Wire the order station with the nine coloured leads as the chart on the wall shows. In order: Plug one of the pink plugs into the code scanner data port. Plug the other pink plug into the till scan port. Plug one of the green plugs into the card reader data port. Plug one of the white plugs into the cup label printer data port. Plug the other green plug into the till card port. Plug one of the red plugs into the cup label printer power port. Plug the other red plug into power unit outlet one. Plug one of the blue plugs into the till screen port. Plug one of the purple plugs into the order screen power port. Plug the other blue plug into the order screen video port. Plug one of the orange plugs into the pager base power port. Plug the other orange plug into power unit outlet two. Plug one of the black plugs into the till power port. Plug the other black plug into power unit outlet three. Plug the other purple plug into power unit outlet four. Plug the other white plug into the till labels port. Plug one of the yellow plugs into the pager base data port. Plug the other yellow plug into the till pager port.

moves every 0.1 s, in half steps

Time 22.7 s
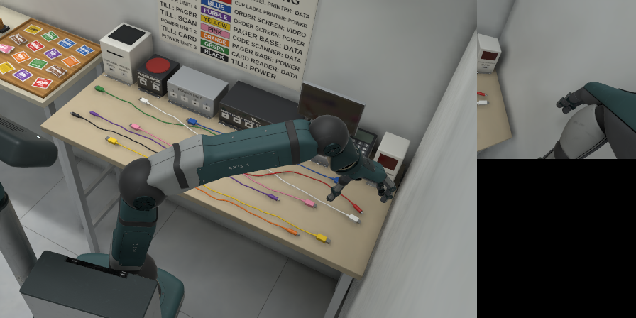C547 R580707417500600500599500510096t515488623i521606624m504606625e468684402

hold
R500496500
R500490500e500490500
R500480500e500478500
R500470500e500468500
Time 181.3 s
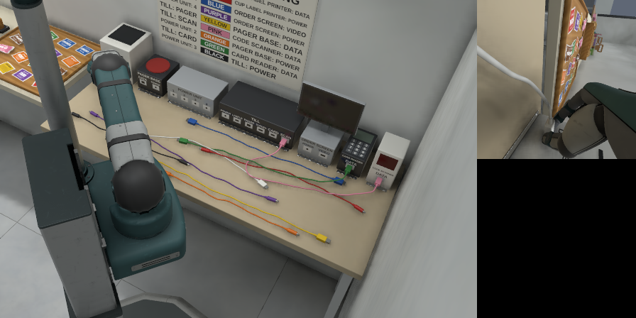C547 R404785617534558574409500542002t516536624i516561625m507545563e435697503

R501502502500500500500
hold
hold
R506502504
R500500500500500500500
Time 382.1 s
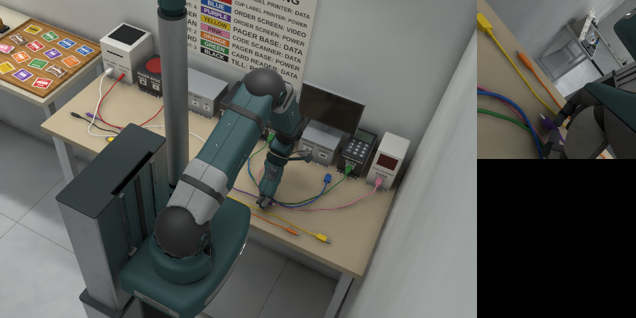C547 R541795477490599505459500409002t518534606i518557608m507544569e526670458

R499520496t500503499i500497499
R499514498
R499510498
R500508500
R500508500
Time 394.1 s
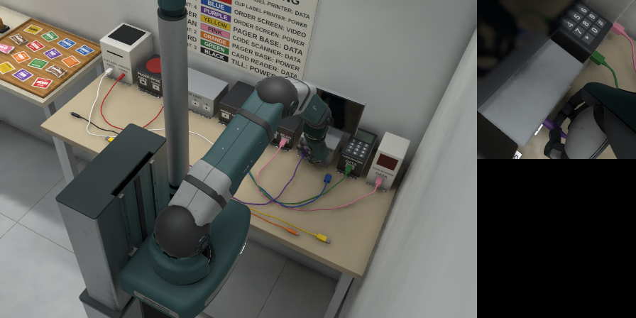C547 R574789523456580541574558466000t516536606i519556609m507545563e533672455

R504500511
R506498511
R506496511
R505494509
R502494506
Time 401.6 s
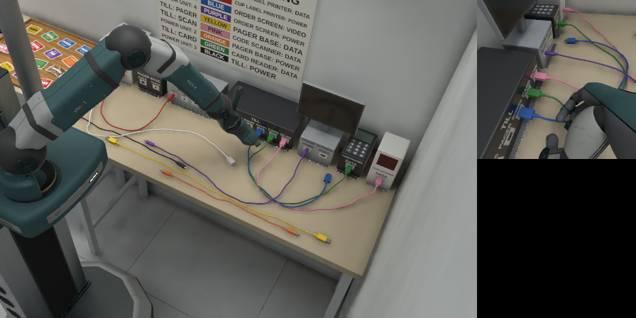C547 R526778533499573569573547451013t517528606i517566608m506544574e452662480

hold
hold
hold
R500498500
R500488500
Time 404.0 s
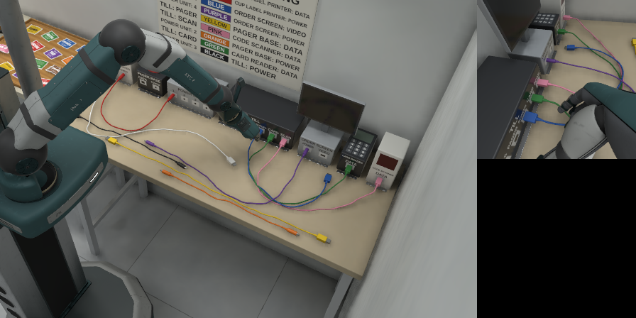C547 R526770533499573569573547451062t516496625i514601625m506544574e450657478

Rt499489498i502507498
Rt499495499
Ri500503499
hold
R507500495499500498500t500511501i500482502
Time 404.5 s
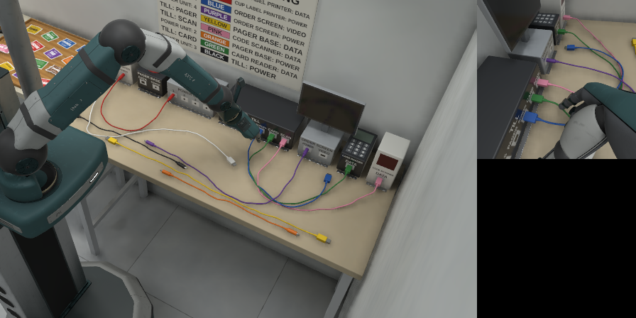C547 R527770533499573569573547451072t515488623i515605624m506544574e450657478

R521500486499498496500i500482502
R537504474497498492500t500514501i500485501
R550508463498498488500t500512500i500489500
R566512453497498486500t500513500i500489500
R580516444494496483500t500512500i500489500
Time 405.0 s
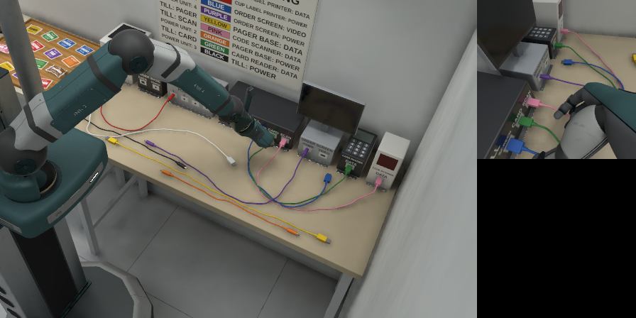C547 R538772526504574567577540451041t515507624i515582626m506544574e455661475

R590518438491494482500t500512500i500489500
R594520432491494480500t500511500i500494500
R596520431491496480500t500509500i500494500
R596520429489496481500t500501500i500494499
R594520430488494479500t501512498i502482496m500500498
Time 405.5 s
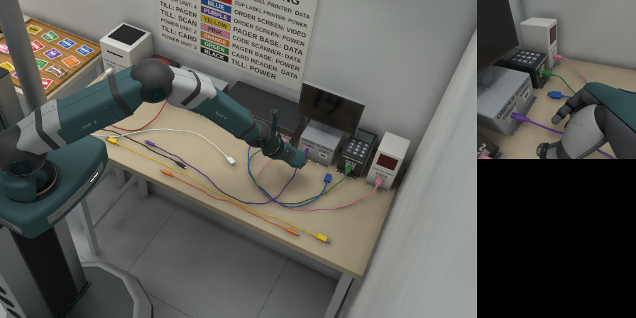C547 R565778507514579559586520453021t515520625i516569625m506544574e465675468

R593520433488494479500t500503499i500496499m500500501
R585516440487496481500t501515497i501488497m500500498
R574516446488496485500t499498501i498509502m500500501
R558516456491496486500m500500501
R543520465491496488500
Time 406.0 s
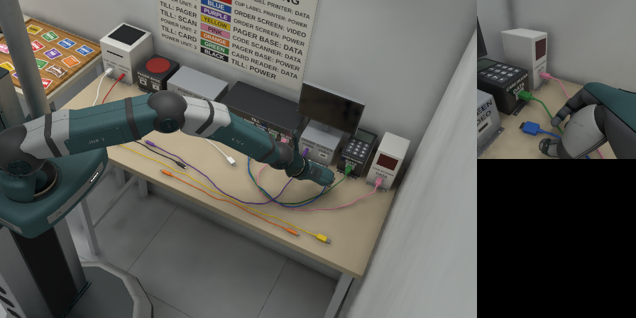C547 R584783494522582552589504456013t515527624i515566625m506544573e473691462

R527516480
R511508490499500496500i500501500
Rt500499500
hold
hold
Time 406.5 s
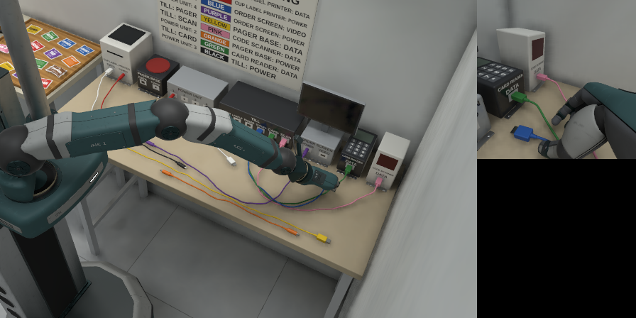C547 R587785491524583550590500456017t515524624i515569625m506544574e474696460

R510502516502500499500
R517506534504498499500
R520514544504498499500
R521518546504498499500
R515524531503498497500
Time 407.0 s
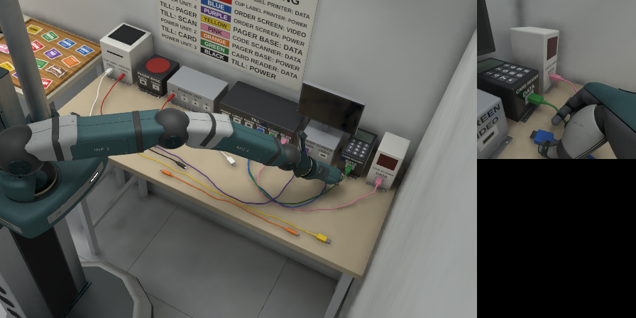C547 R592788500524581553591501458018t515524624i515569625m506544574e475707464

R507526512
R501524504
R500518500500500500500
R500512500
hold
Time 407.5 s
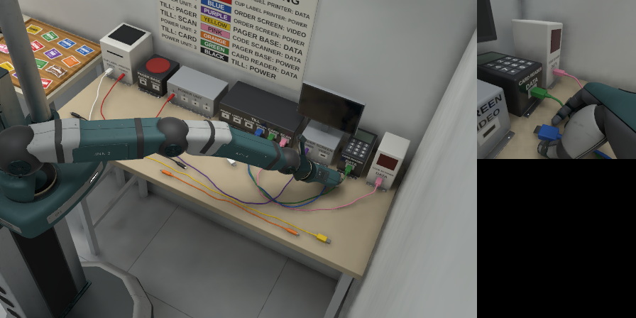C547 R592792501525581553591500458018t516524624i515569625m506544574e474715464

hold
Rt499505500i500495500
hold
Rt499505500i500495500
Rt499505500i500495500
R499504498t499505500i500495500
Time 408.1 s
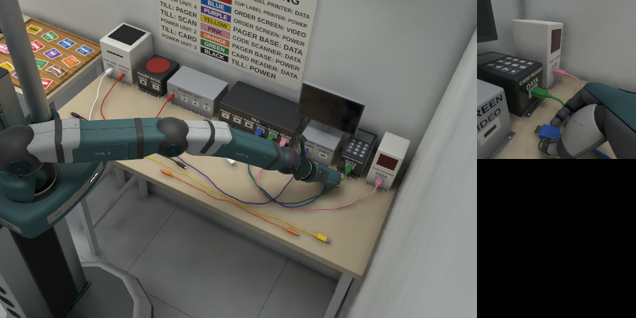C547 R593792501525581553591500458011t516528625i515564626m506544574e474715464

Rt499505500i501495500
Rt499501500i500498500
Rt499506498i501494498m500500499
R499504498502502499500t499507498m500500497
R499504498512510493500i501494498
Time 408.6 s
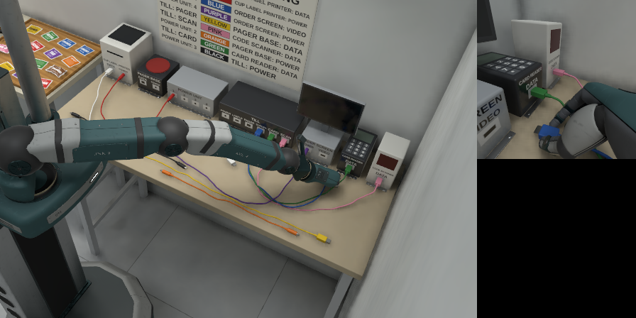C547 R592792501526580555590500457008t517530625i516561625m506544573e474714464

R502502499525516487500m500500497
R502502499532520482500m500500497
R502504499533518480500
R502506499535516479500
R500508500534514477500
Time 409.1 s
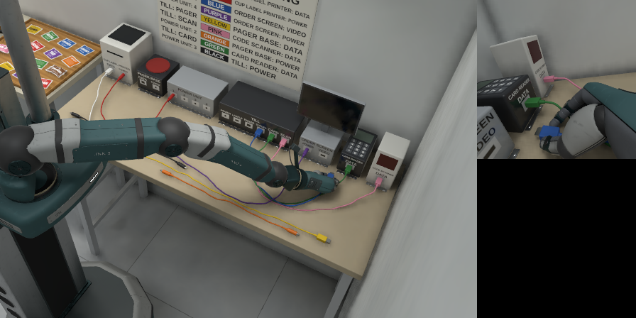C547 R594792502548554569582500443008t516530625i516561625m506544569e474715464

R500508500534512475500
R500508500532510478500
R500504500521506486500
R500502500
R500500500501500497500
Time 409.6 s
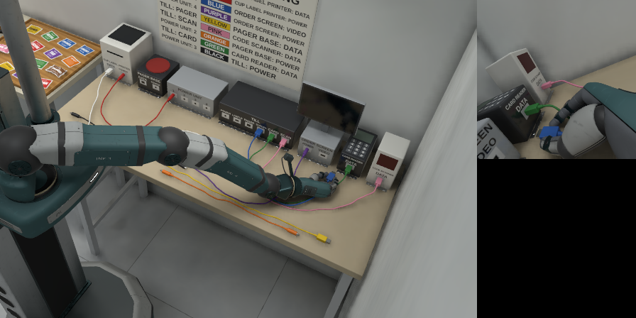C547 R594793502558534574579500439007t515530625i516561625m506544569e474723464

hold
hold
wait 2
Ri500493499m500500498
R500496500t500507498
R502490499m500500498
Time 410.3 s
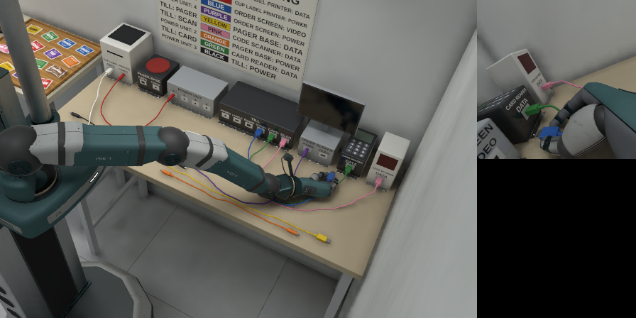C547 R594792502558534574579500439007t515530625i515561626m506544568e474723464

R502482499t500508498i501493498
R500476500m500500499
R500474500
R500474500
R500482500
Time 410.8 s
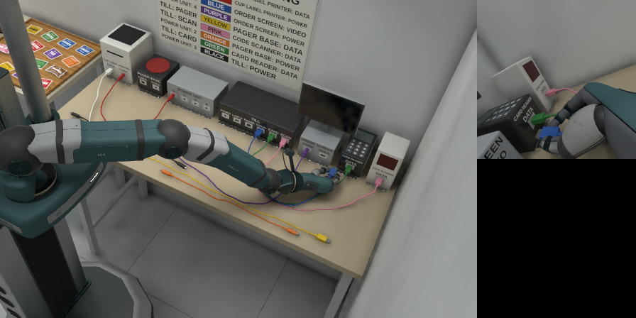C547 R595786502558534574579500439007t515531624i515561626m506544567e474716464

hold
hold
hold
R491492486499502503500
R480486473495502504500
R460480485488498509500i501492497m500500499
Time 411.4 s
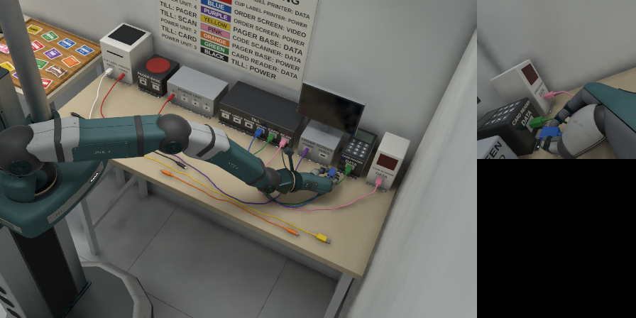C547 R593785500558535573578500438007t515531624i515561626m506544567e475710464

R446482505484494514500t501509498i502491497
R449488529481488518500t501511498i502490497m500501498
R463498545481486518500t501512497i502489497m500501498
R490506548486488514500t501513496i501488496m500501498
R512510538493492509500t501511497i501489497m500500498
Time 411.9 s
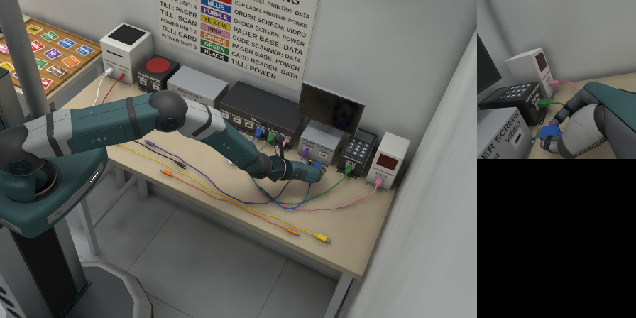C547 R582783505547553571583502444007t515531625i516561626m506545565e473696467

R513508523t501507498i501492498
Rm500499500
Ri501492498
Rm500500502
Rm500500502
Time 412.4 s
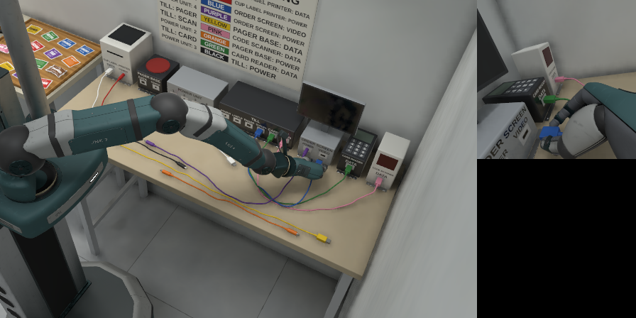C547 R584785509543556571584503446007t515531625i515561626m506544564e473698468

R504502505499498498500
R507502512499498496500
R507504514500498494500
R509504514500498494500
R509502512
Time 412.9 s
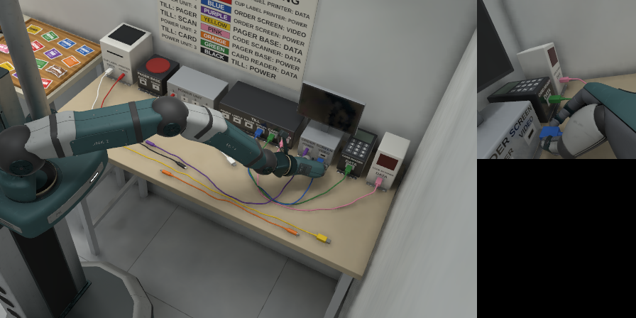C547 R586785512544554571585499448007t515531625i515561626m506544565e473702469

R507502512500498500500
R507500512
R506500511
R505500507
R503500508
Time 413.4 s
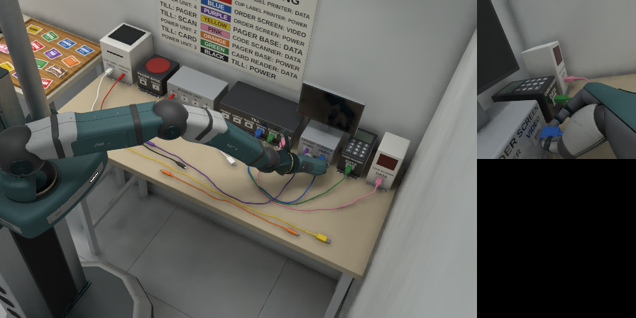C547 R587785515543554572586499449007t514531624i515561626m506544565e473705470

R502500506t502509498i502491497
Rt503510498i502489497m500500499
Rt503512497i502488496m500501498
Rt503513497
Rt503518495i502483494
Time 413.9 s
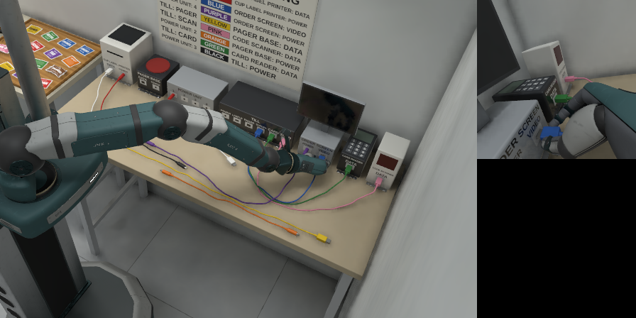C547 R587786515543554572586500449007t514531625i516561626m507545564e473706470

R501500504504502505500t505529489i505473488
R499500504508504510500t506537482i507465481
R501500508t507537482i508464481
R502500512503500503500
R504500516m500500499
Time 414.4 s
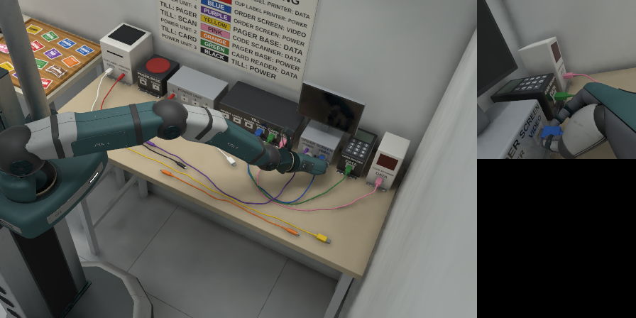C547 R587786516542554573585506447005t514533624i515561626m507545564e473705470

R504500518500498500500
R503500520
R504500524
R504502522500498500500
Rt507535483i508463480
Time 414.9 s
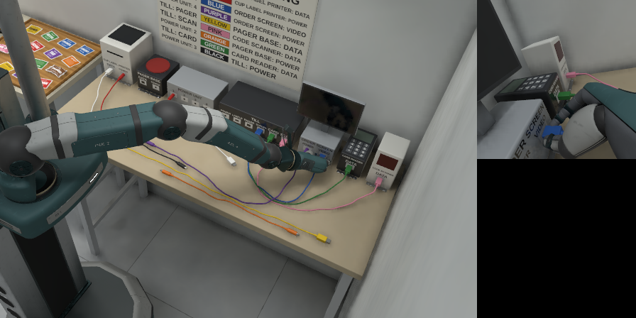C547 R588785517541554573585506448005t513534624i515562626m507545563e473706471

hold
hold
R501502502500500500500
hold
hold
R500502506
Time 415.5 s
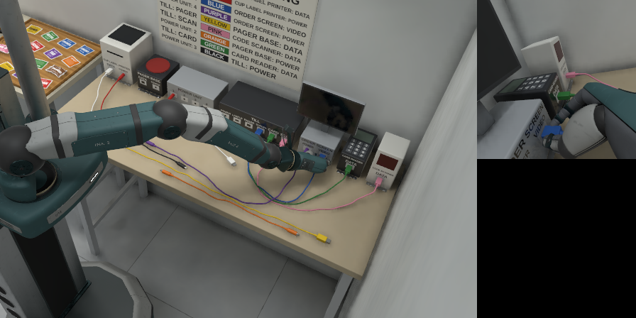C547 R588785517542554573585506448005t514534624i515561626m507545563e473706471

R500500500500500500500 B500500500
hold
hold
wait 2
R501500502t502519493i503480492
Rt500499500i500499500
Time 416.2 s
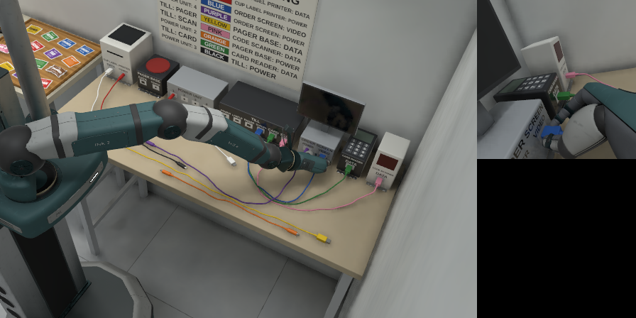C547 R588785517542554573585506448005t514533624i515561626m507545563e473706471

R499500503t500498500i500502500
Rt500497500i499504500
Rt501492500i500508499m500500502
Rt501492500i500507499m500498506
R500500500t501495500i500505499m500499505
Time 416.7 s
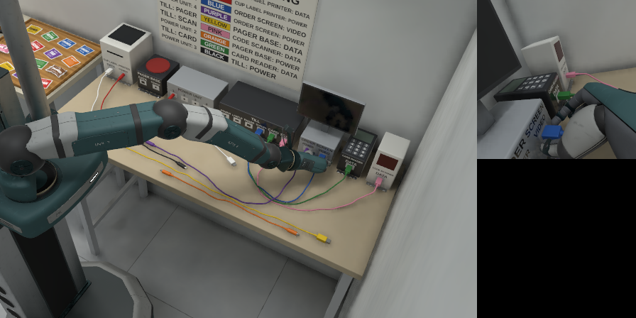C547 R588785517542554573585506448017t514525624i515569625m507545565e473706471

Rt501499500i500501500m500499508
Ri500499500
Rm500500505
hold
Ri500499500
Rm500500501
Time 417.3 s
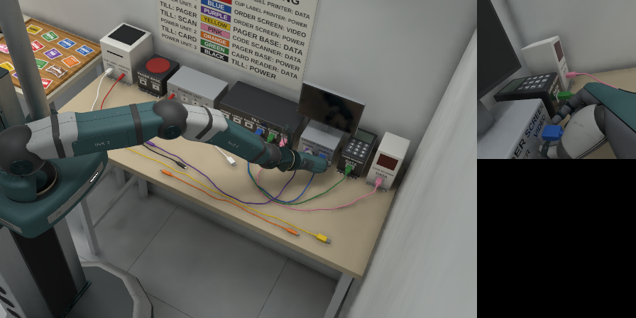C547 R588785517542554573585506448018t515524624i515570625m507544573e473706471

R497494497
R490482491
R477474483
R458472477499502503500
R437478474499500504500
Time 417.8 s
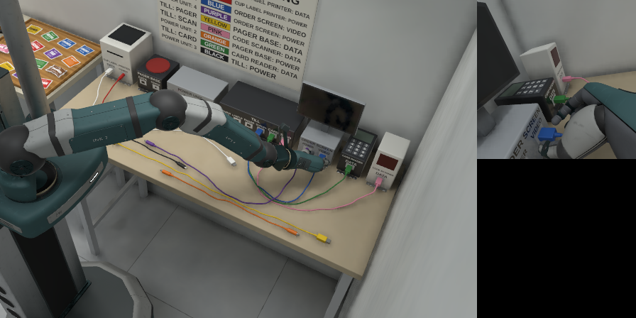C547 R583781514542554573585506447017t515524624i515569625m507543574e472695470

R416484475498500505500
R402490476498498505500
R394492477498498507500
R390492478498498507500
R391492480498498507500
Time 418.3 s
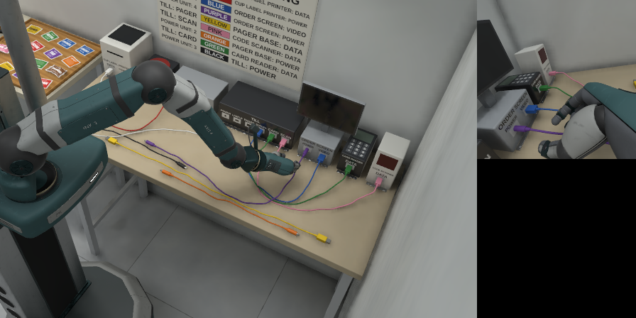C547 R557778506539557572584509447017t515524624i515569625m507543574e465674468

R393492479498498507500
R393492479498498507500
R400494481498498507500
R411494483
R425496487499498504500
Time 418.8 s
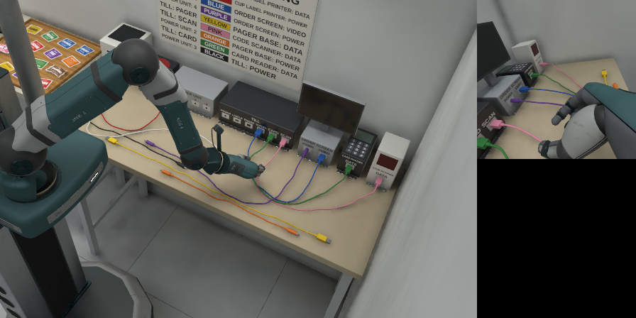C547 R530776500536560572584512448017t515524624i515569625m507543574e457660466

R439498490499498504500
R457498492
R478500497
hold
hold
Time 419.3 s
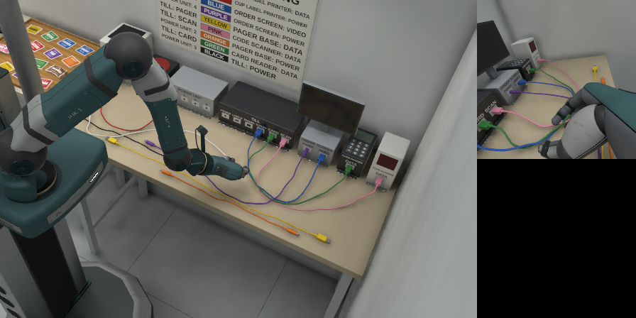C547 R520775498534561572585514448017t515524624i515569625m507543574e455657466

hold
hold
B499500500
B490500500
B477500500
B468500501
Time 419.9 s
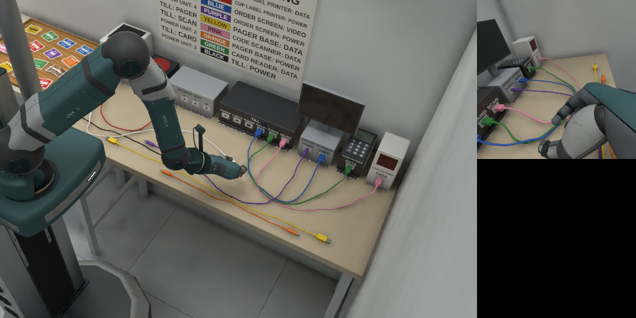C547 R517776500534561572585514448017t515524624i515569625m507543574e451657468

B470500501
B483500500
hold
hold
hold
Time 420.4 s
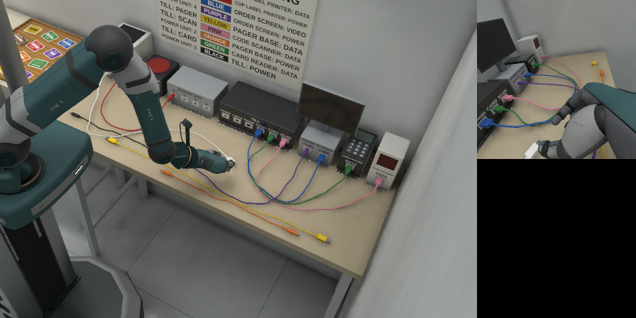C547 R510775504534561572585514448017t515524624i515569625m507543574e444657472

hold
hold
R502500499
hold
hold
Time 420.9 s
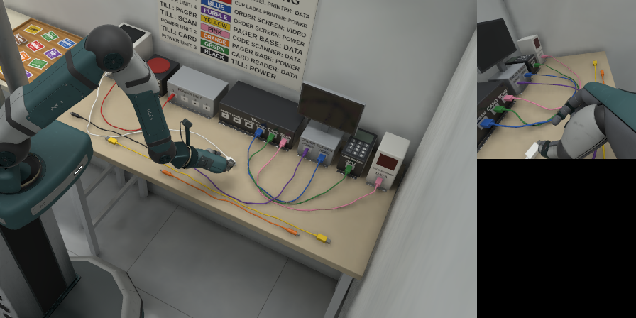C547 R509775504534561572585514448017t515524624i515569625m507543574e444657472

hold
hold
Rt500498501i500503501
Rt500488502i500514502
Rt500475501i500525501
Rt500468499i500527499
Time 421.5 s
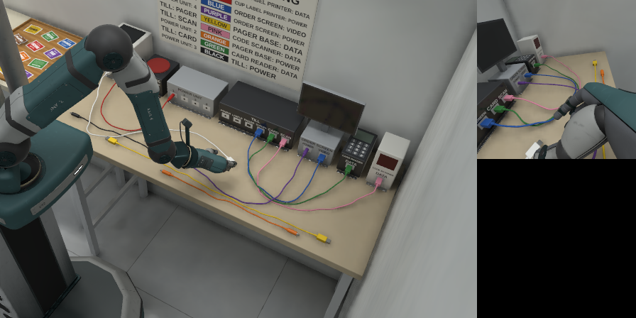C547 R509775504534561572585514448034t515514626i515582627m507544574e444657472

Rt500474497i500523496
hold
hold
hold
R485502501482488498500t500503501i500498500
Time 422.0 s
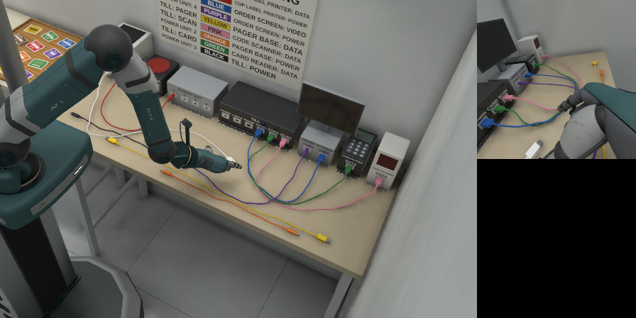C547 R509775504533562571585513449069t515488623i515601625m507544574e444657472

R468504501464474496500t500511501i500489500
R460506502457466494500
R456512503455462493500t500512500
R455514504453458494500t500509496i500492489
R455514504453458494500t500511489i501488482
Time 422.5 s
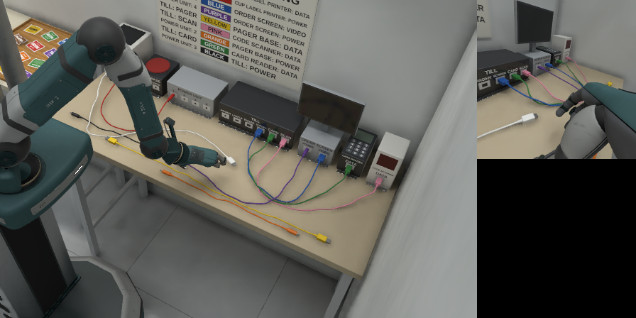C547 R499779503518584552597494476048t515503624i515588624m507544574e440653473

R455514506455456493500t501513483
R455514506456456495500i502491491
R457514505457454494500t501511491i501490498
R455514506459454493500t501511497i501495500
R456512507461454493500t501510499i500495500
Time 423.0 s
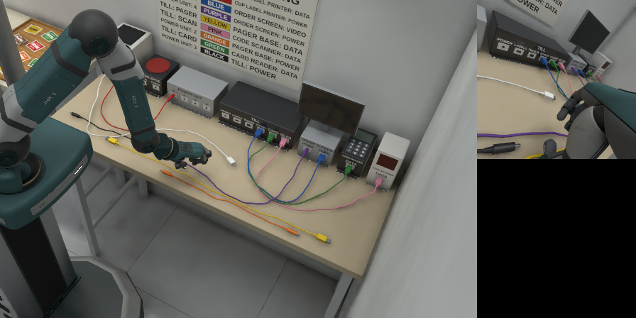C547 R487783503509598519597487522022t517520607i517570608m507544574e436650475

R457512505461452493500t500502500i500496500
R457514505461450493500
R457516505463452492500t500498500i500498500
R462520505466454493500t500503500
R470522505471460496500t500501500
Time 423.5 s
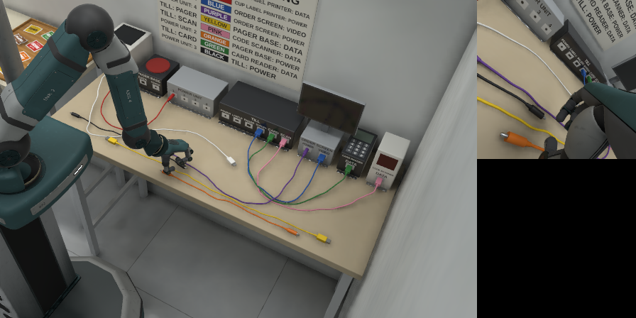C547 R475788503516598487573497568016t517525607i517567608m507544574e433650479

R484514504484476497500t500502499i500497499m500500499
Rt500502500i500500499m499500500
R498500501500498500500i500501500
Ri500501500m500500501
hold
R498500501t501501499
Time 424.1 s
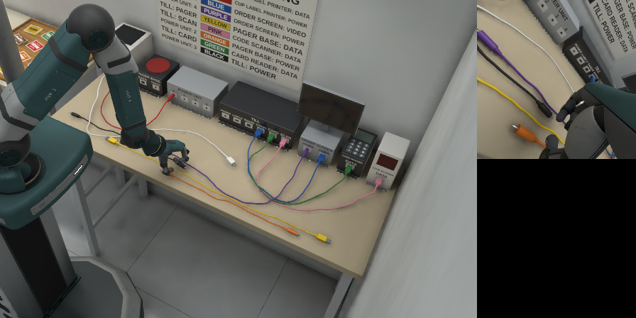C547 R474789503518597483568500573013t517527607i517567607m506543574e434650480

R486504497t501503498i501497499m500500499
R474510492500498500500t501501499i499500500m499500500
R469518492t500504499i500496499m500500499
R474524492t501508497i501493497m500500497
R483526495t500501500i500498500m501500500
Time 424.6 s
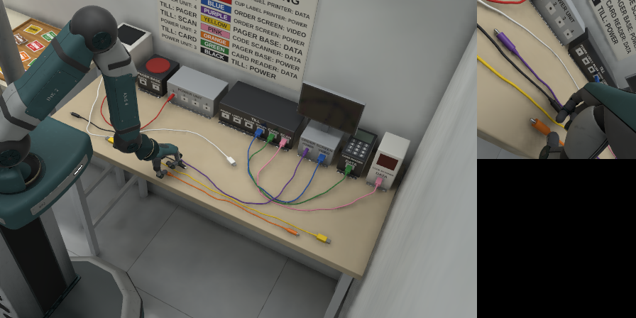C547 R468793501518597484567500574007t518531605i518563606m506543573e435653482

R493524498t500498501i500502501m500500501
R498520501500500500500
R500516500
R500508500t500499501
hold
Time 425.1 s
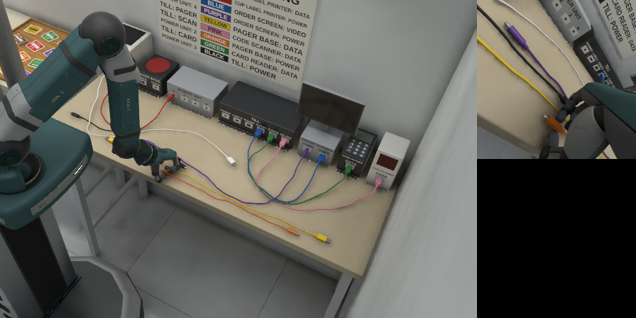C547 R467797501518597484567500574009t518530606i518564606m506543574e438657484

R500504500t500499501i499501502
hold
Rt500504501i500497502
Ri500496501
hold
Rt500503500i500496501
Ri500496501
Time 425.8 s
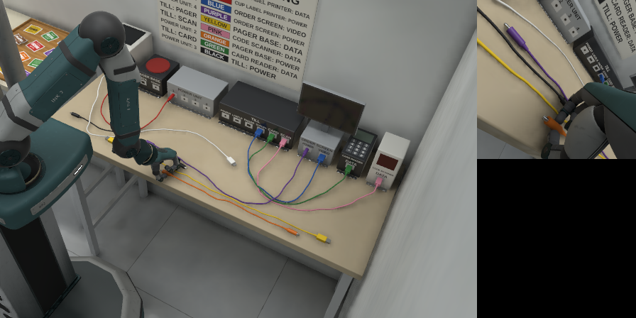C547 R467797502518597484567499574004t517533606i518561607m506543574e438657484

Ri500496501
Rt501497500i500500501
Rt501506497i501493497m500500499
Rt502514492i503486492m500500497
Rt503520489i504482489
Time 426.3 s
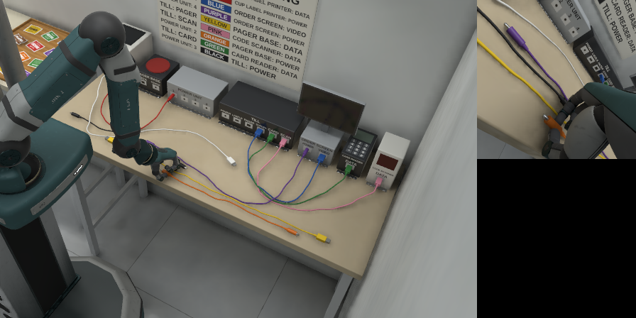C547 R467797502518597484567499574000t518536605i518558607m506543573e438657484

Rt502517490m500500497
Rm500500497
Rm500500497
Rt502516491m500500497
Rm500500497
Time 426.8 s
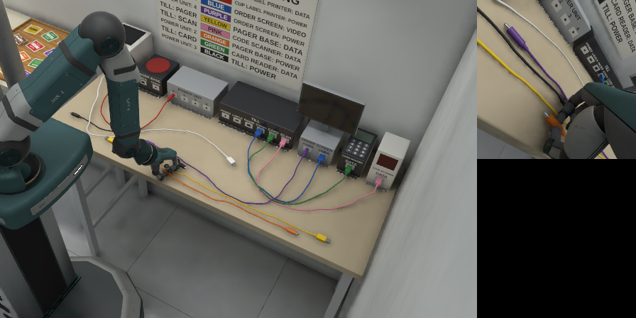C547 R467797502518597484567499574000t518538604i518558607m506543568e438657484

hold
R499500496i504482489m500500497
R499494496
R501486497
R501480497t501513492i503484491m500501498
